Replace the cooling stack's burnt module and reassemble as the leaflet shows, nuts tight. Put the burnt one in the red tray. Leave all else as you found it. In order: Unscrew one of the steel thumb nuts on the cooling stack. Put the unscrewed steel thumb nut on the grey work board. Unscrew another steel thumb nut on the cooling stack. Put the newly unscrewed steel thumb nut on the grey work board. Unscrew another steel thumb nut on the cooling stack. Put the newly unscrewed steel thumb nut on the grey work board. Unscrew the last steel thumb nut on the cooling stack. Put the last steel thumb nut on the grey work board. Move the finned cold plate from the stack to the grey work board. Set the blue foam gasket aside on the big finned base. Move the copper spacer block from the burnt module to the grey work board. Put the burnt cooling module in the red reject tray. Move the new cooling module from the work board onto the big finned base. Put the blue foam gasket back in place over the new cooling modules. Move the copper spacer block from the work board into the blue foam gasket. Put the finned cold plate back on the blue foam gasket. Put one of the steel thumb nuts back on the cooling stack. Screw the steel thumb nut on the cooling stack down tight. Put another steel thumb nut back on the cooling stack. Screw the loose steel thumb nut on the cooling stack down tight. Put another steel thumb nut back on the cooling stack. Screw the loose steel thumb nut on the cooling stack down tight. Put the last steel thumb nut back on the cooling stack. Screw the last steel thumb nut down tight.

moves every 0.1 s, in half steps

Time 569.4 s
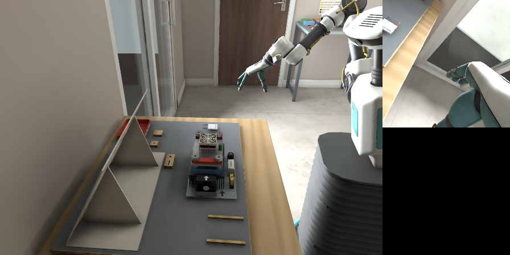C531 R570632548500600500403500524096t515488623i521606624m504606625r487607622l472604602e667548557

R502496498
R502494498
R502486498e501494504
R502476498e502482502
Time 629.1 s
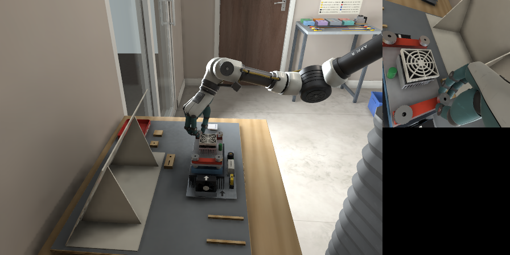C531 R505629453501600501429501429014t517532624i524561625m506562625r490541557l478540553e598589459

R500490498498414502500
R501490496498448500500
R501490496r500501499
hold
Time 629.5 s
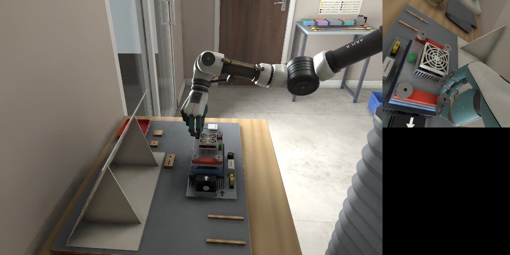C531 R505629453500600500463500407015t516532625i524561625m506561625r490542557l478541551e588582456

hold
R501490496500502500500t499510497i499496499m500497499
R501492496500510500500t500502500i500499500m500499500
R500492498500542500500t500498500i500502500m500501500
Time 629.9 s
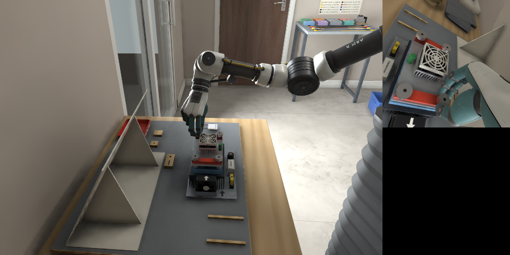C531 R505629453500600500460500408016t516531625i524561625m506562625r490542556l478541551e589582456

R502492498500578500500t500497500i500504500m500504500
R504496497500596500500
R505498497500598502500i500502500m500502500
R504500497500600502500
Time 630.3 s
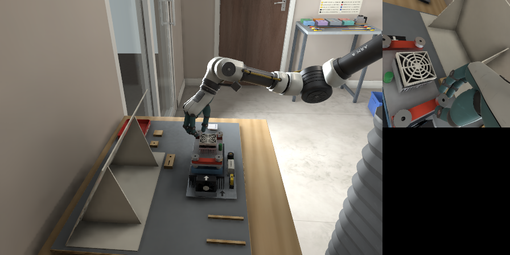C531 R505628452500600500415500448022t516528625i524565625m506565625r490542556l478541551e603592459

R502500498500602500500t500499500m500501500r500499502l500499501
R500500498500604500500r500498506l501498505
R502500498502606500500l500499504
R502500498502610500500t499500500i500501500m501500500l500499503
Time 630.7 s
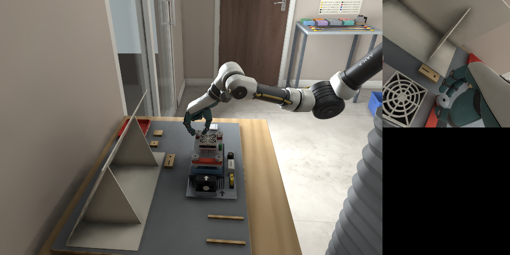C531 R505629452500600499402500519023t516527625i524565625m506566625r490541561l478540555e607601447

R502500498502610498500r500500502l500500502
R502500498502610498500r500500502
R502500498504608497500
R504498497504584497500r500500502l500500502
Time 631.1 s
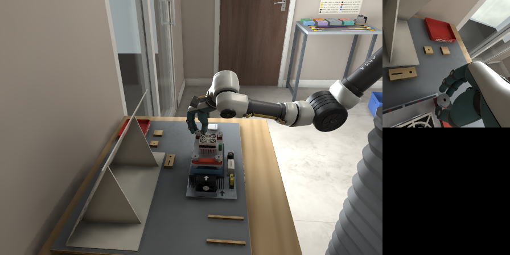C531 R505629452499600499444501583024t515527625i524566625m507566625r490540563l478540556e598599429

R504496497504544497500r500500502
hold
Rr500500502l501500502
R504496499500500500500
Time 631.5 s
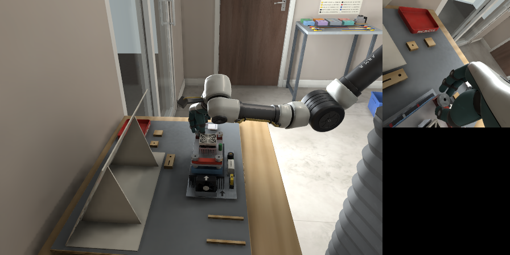C531 R505629452500600500461500592024t515527625i524566625m507566625r490540565l478539558e594597426

hold
hold
R502498498500498500500t500506499i500495500m500495500
R502498498500496500500
R504496499500496500500t500506500m500495500
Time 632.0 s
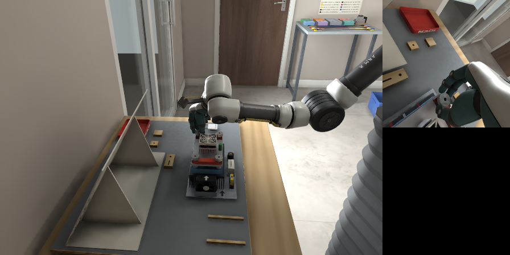C531 R505629452500600500460500592018t515530624i524563625m507563626r490540566l479539560e594597426

R504496499500488500500t500502499i499500499m500499499
R502496500500454500500t501508498i499498499m499497498r500500498l500500498
R502496500500416500500t501510497i499497499m499496498r500500497
R504494499500396502500l501500497
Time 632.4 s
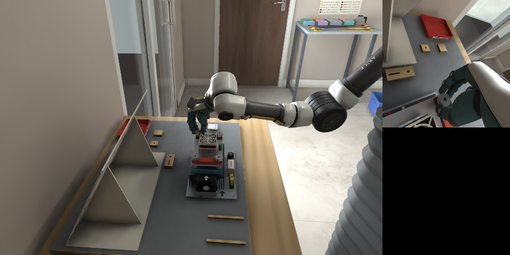C531 R505629452501600500441501581017t516531624i524562625m506563625r490540566l479539559e600600431

R502494500500392502500t499511497i499496499m500495498r500500497
R502494500500394502500t499511497i499495499m500494498r500500497l501500498
R500494500498394500500t498513496i499494498l500500498
R500492498498394500500r500500497l500500498
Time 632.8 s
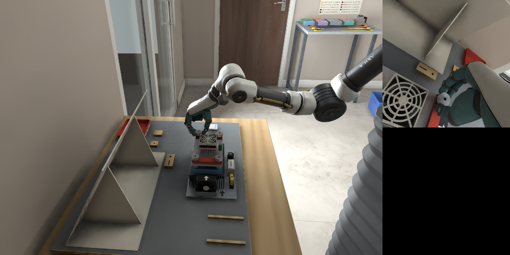C531 R505629452501600501400501508015t516532624i523562625m506562625r491540562l479540555e607600449

R502492498498396500500l500500498
R500492498498398502500i499495499r499500497l500500498
R500492500498400500500
R500490498498402500500r500501498l500501498
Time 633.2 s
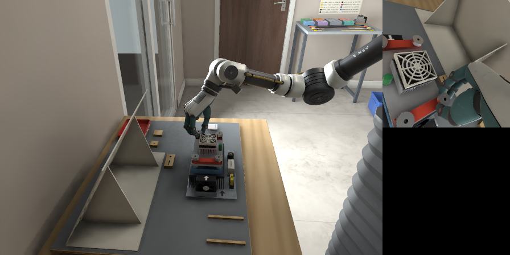C531 R505629452500600501416501446015t515532624i523561625m506562625r490540559l479540553e601591460

R500492498498402500500
R500490498498422500500
R501490496498460500500t498512496r499501499l500501499
hold
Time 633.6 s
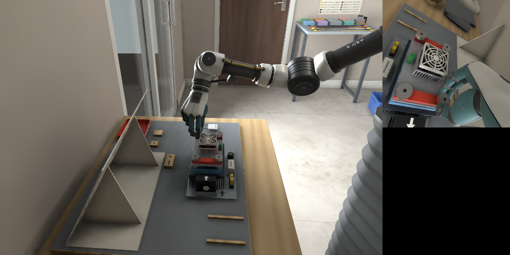C531 R505629453500600500462500408015t516532624i523561625m506562625r490541557l479541552e589582456

hold
Ri500496498r500501499
Rt499507498i500498499m500497499
R500492498500502500500t501500500i499500500m500499500r500499500
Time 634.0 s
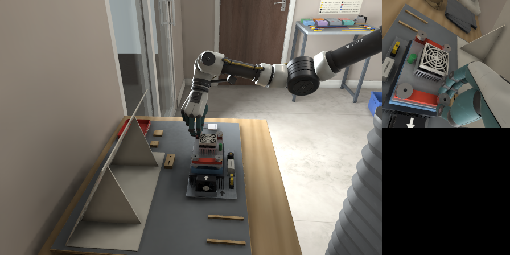C531 R505629453500600500462500407015t515531624i524561625m506562625r490542556l478541551e588582456

R500492498500524500500t500498500i499502500m500502500r500499501
R502494498500562500500t500497500i500504500m500504500
R504496499500588500500m500504500
R506498499500598500500
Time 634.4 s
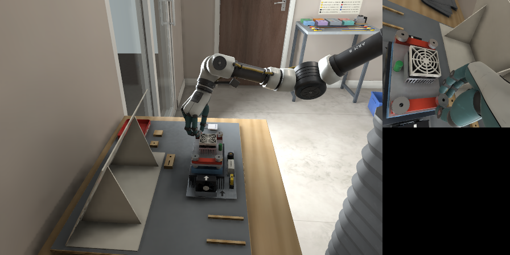C531 R505628452501600500431500428022t515528624i523565625m506565625r490541557l478541551e598589460

R504498497500598500500
R503500495500600500500r500500502l500499502
R501500496502602500500l500499503
R500500498502606500500m501500500r500499506l501497504
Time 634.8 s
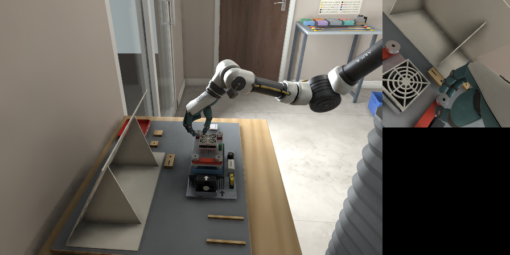C531 R505628452500600499400500491023t515528624i524565625m506566625r490541559l478541553e607598453

R500500498502606500500l501499505
R502500498502608500500r500500503
R504500497502610498500r500500502l500500503
R502500498502610498500r500500502
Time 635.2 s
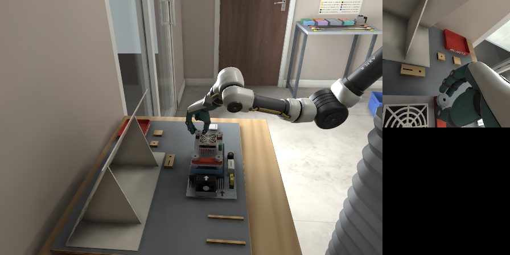C531 R505629452500600498423501564023t515528624i524565625m507566625r490540563l479539558e602601435

R502498498504600497500l500500502
R504498497504566497500r500500502
hold
hold
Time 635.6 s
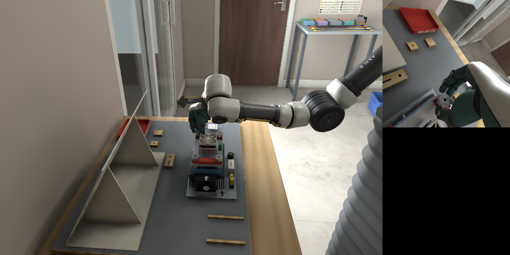C531 R505629452500600500461500592023t515528624i524565625m507566625r490540566l478539559e594597426

R504496497500500500500
hold
hold
Rt500505500i500496500m500495500
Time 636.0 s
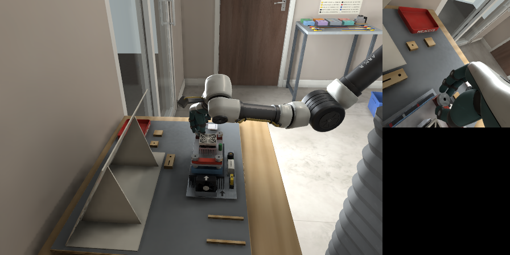C531 R505629452500600500461500592023t515528624i524565625m507566625r490540566l479539560e594597426

R502496500502496500500
R502496500t500505500m500495500
R504496499500488500500t500501499i500501500m500498499
R504498497500454500500t500507498i500499499m500497498r500500499l500500499
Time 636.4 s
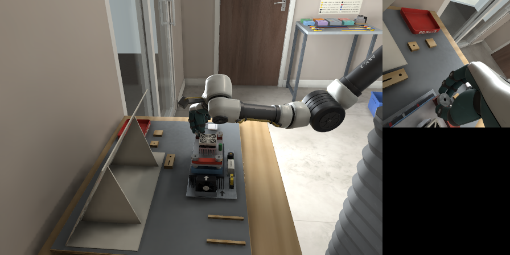C531 R505629452500600500457500590018t515530625i524562625m507563626r490540566l479539560e595597426

R504498499500416500500t501512496i499496499m499494497r500500497l501500497
R502494500500398500500t501514496i499494499m499493497
R502494500500394500500t500513496i499495499r500500497
R502494500498392500500m500492497r500500497l501500498
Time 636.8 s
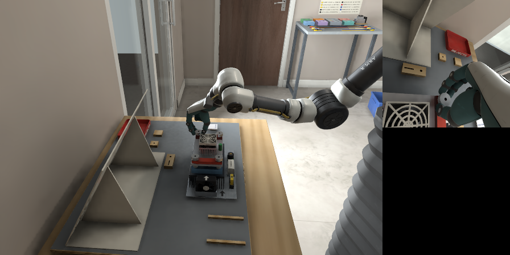C531 R505629452501600501411500545015t516532624i523561625m506563625r490540563l479539557e604602439

R502494500498392500500m500493497l501500498
R502492500498394500500r500500497l500500498
R502492500498398500500t499513496r500500497l500500498
R500492500498400502500
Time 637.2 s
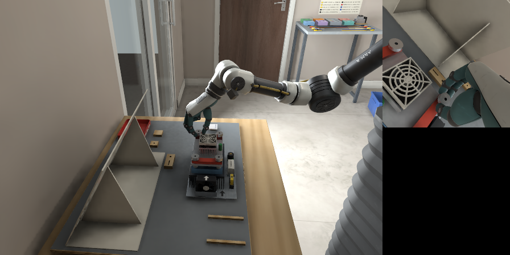C531 R505629452501600501405501470015t516532624i523561625m506563625r490540560l479539554e605596456

R500492500498402502500r500501497l500501498
R500492500498402500500
R500492500498402498500
R500492498498422500500r499501499l500501499
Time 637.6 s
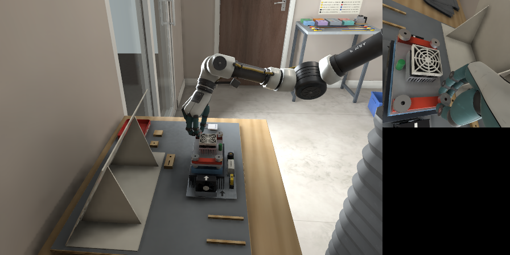C531 R505629453500600501439501421015t516532624i523561625m506563625r490541557l479540552e593585458

R501494496498458500500
hold
Rt499508498i500498499m500495498r500502499l500501499
hold
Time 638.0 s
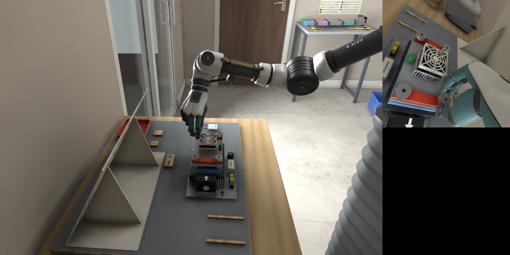C531 R505628452500600500463500407015t515532624i523561625m506563625r490542556l478541552e588582456

hold
R502496498
R502496498
hold
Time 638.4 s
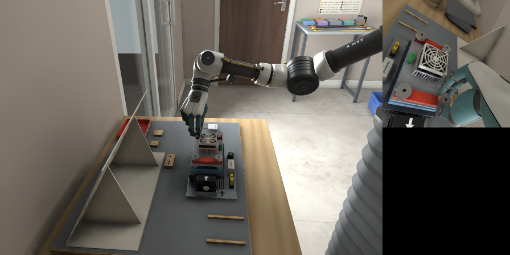C531 R505628452500600500462500407015t515532624i524561625m506563625r490543556l478542551e588582456

hold
R504494499
R504490499
R504488499
R502488498
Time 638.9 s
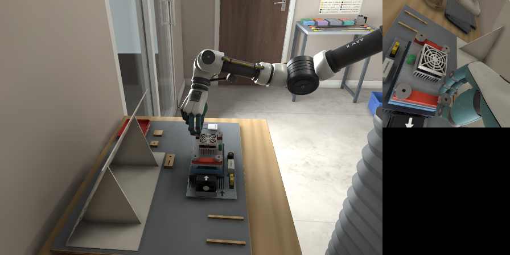C531 R505627453500600500462500407015t515532624i524561625m506563625r490543556l478542551e588581456

hold
hold
hold
R504492497500508500500
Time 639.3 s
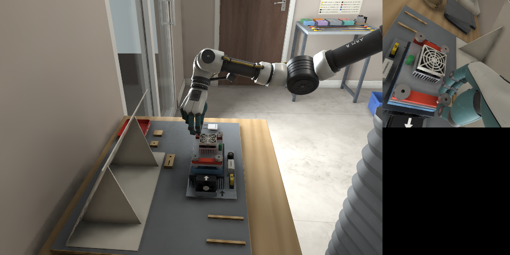C531 R505627453500600500462500407015t515532624i524561625m506563625r490543556l478542551e588581456

R504488499500518500500
R504486501500526500500
R504484499500532500500
R502484500500536502500
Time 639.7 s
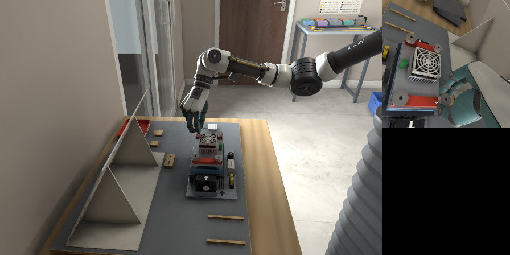C531 R505625453501600500447500415015t515532624i524561625m506563625r490543556l478542551e593584459

R502484502500538502500
R503486505500538500500
R502488508500540500500
R500492512500538500500
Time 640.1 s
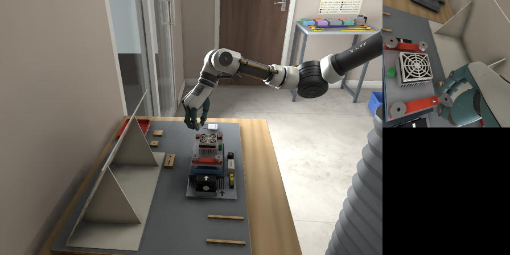C531 R505623454500600500425500433015t515532624i524561625m506563625r490543556l478542551e599588462

R501494516500538500500
R500498522500538500500
R502504530500538500500
R501506535500538502500
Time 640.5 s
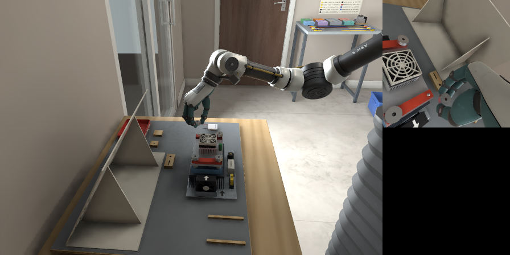C531 R505623459501600500410500456015t515532624i524561625m506563625r490543556l478542551e603590464

R501508536502538502500
R501510536502538500500
R501514535500538500500t501509497i499497499m500494498
R501524535500538500500t501508498
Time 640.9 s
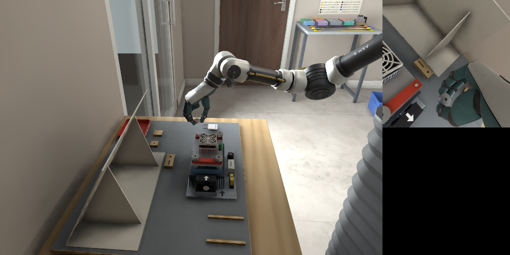C531 R504625466500600500402500479015t515532624i524561625m506563625r490543556l478542551e606591465

R501536536502538500500t501509497
R500556533502532500500t500509498
R501576526500526502500t500510497i499496499
R503590516500514502500t500512497i499495499m500493498
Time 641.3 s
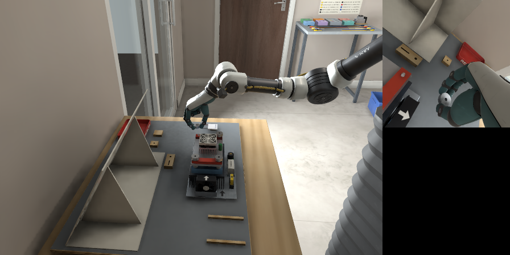C531 R504638474500600499400500507015t515532624i523561625m506563625r490543556l478542551e608594462

R504590507502506500500m500492497
R502570502
R502542500t500512496
R502520500
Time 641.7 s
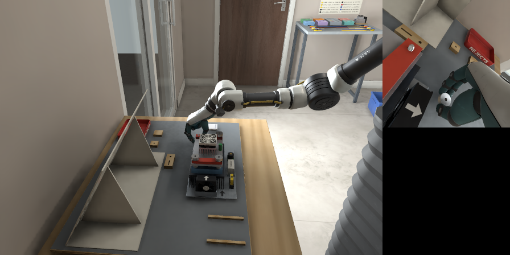C531 R504652476501600500400501509015t515532624i523561625m507563626r490543556l478542551e606596457

Rt500508498i500497499m499495498
hold
hold
R502498498
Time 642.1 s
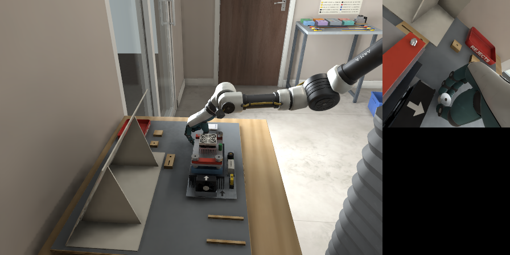C531 R504655476501600500400501509015t515532624i523561625m506563626r490543556l478542551e606596456

R502502498
R502504498
R504506497500500502500
R502504498
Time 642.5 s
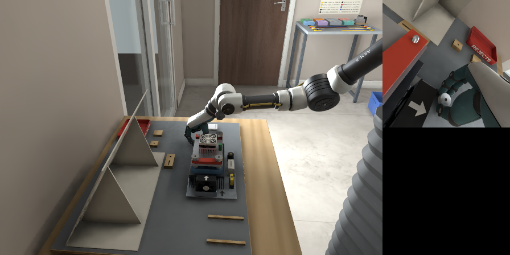C531 R504656476500600500400500509015t515531624i523561625m506563625r490543556l478542551e606597456

R502496500500500500500
R502496500t500510497m500494498
hold
hold
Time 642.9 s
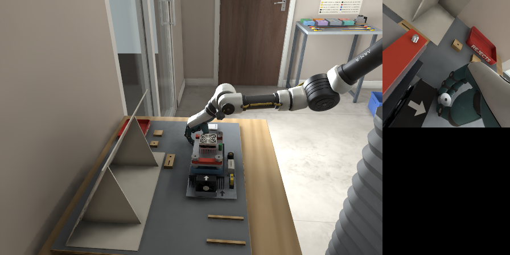C531 R504656476500600500400500509015t515532624i524561625m506563625r490543556l478542551e606596456

R504496497
hold
Rt500507498m500495498
Rt500502500i500499500m500498500
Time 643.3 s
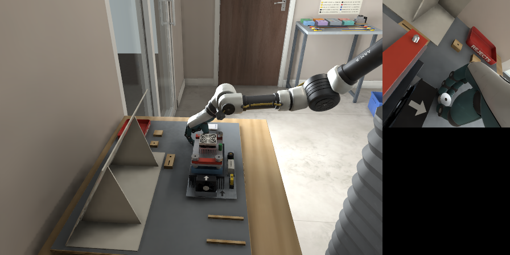C531 R504656476500600500400500509015t515532624i524561625m506563626r490543556l478542551e606597456

Rt500499500i500501500m500501500
Rt500497500i500503500m500503500
Rt500495500i500506500m500506500
Rt500494500i500506501m500506500r500498504l501498502
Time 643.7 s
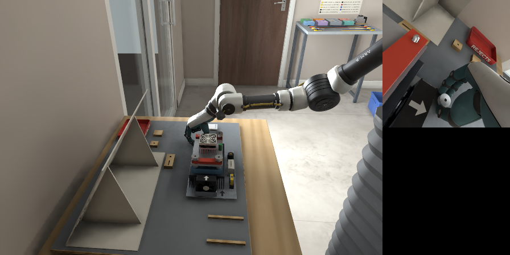C531 R504656476500600500400500509021t515529624i524564625m506566626r490543556l478542551e606597456

Rt500496500m500504500r500499503l500499503
Rt500497500i500502500r500498507l501498506
Rt500499500i500501500r500500504l500499503
Rl501498503
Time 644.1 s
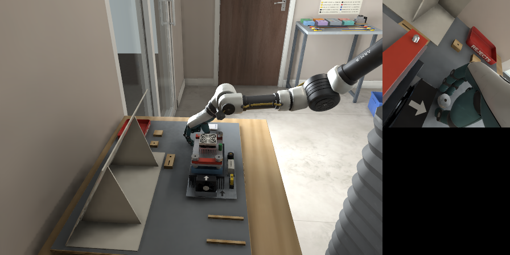C531 R504656476500600500400500509029t514524624i524568625m506570626r490541562l478540556e606597456

R502492498m500499500r500500502l501499503
R502472498r500500502
R502448498r500500502l500500502
R501420494r500500502
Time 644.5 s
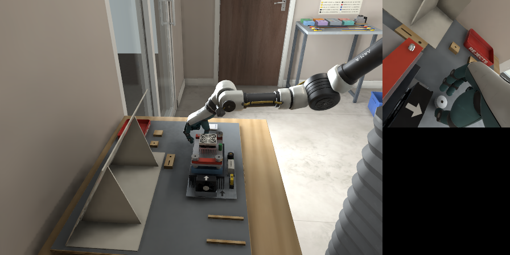C531 R504651476500600500400500509029t514524624i524569626m506569626r490541564l479539559e607596457

R502400489
R502392481r500499501
R503392475
R504402456
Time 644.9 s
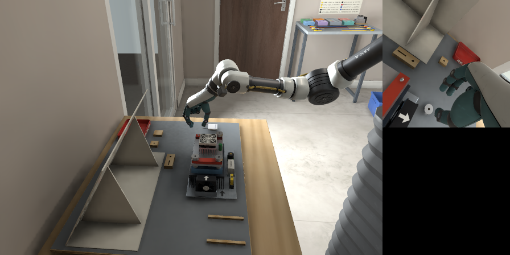C531 R504630472500600500400500509029t514524624i524569626m506569626r490540566l479539559e608594463

R504418440
R505442415
R502462400
R500482390
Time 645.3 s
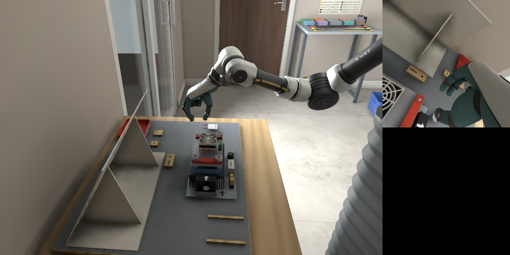C531 R505618456500600500400500509029t514524624i524569626m506569626r490540566l479539559e605597454

R494490389
R492496389
R492498387
R494502397
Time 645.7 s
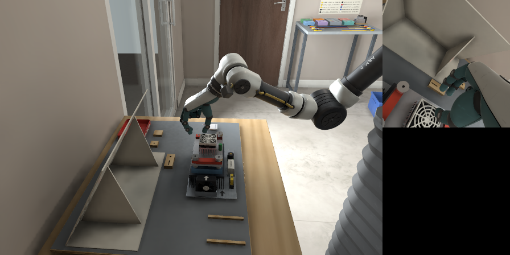C531 R504617434500600500400500509029t514524624i524569626m506569626r490540566l479539559e601601432

R493504405
R497514433
R498522460
R501518485
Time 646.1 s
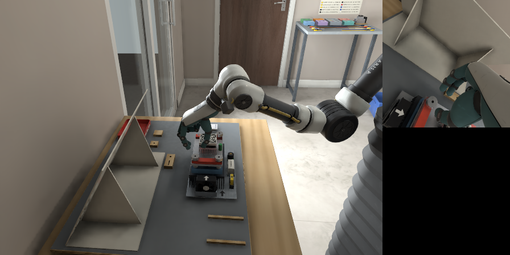C531 R502620419500600500400500509029t514524624i524569626m506569626r490540566l479539559e600601418

hold
hold
hold
R502516498
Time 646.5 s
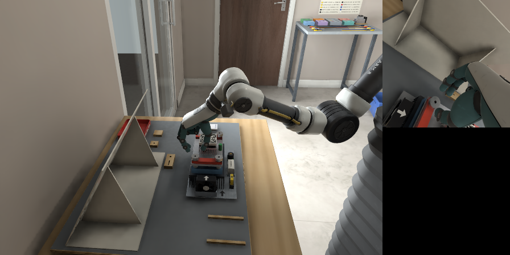C531 R502621419500600500400500509029t514524624i524569626m506569626r490540566l479539559e601601417

R501534496
R502536498
R502524498
R502512500
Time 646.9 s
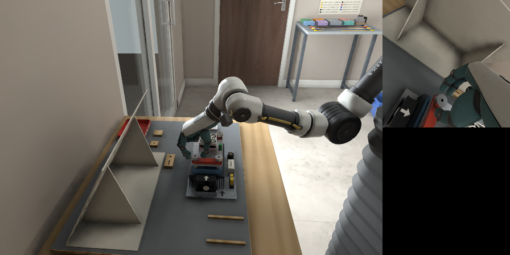C531 R502628419500600500400500509029t514524624i524569626m506569626r490540566l479539559e602602418

hold
hold
hold
Rt501505500i500494500m500495500
R502496498500498500500
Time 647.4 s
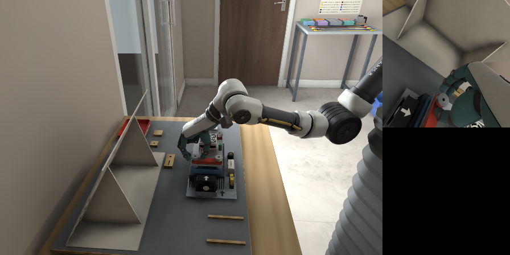C531 R502629419500600500400500509025t515526624i524566626m506566626r490540566l479539559e603602418

R502496498500496500500t500505500i500494500m500494500
R502496500500496500500t500505500i500495500m500494500
R502496500500496500500t500501500i500499500m500499500
R502498498500488500500t500506498i499497498m500498498r500500499
